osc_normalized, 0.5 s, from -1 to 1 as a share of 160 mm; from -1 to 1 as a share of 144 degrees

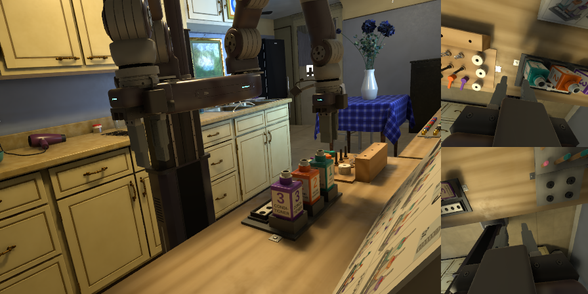R 284 -374 229, -1 1 -100, 1 -100 -1, 30. L 386 123 159, 0 0 -100, 2 -100 0, 32. Base. Camera 715 -634 347, -69 69 -23, 72 68 -11

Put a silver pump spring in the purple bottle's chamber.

[0.002, 0.002, 0.000, 0.000, 0.000, 0.000, 0.36, -0.036, 0.685, -0.234, 0.000, 0.000, 0.000, 0.50, 0.000, 0.000, 0.000]
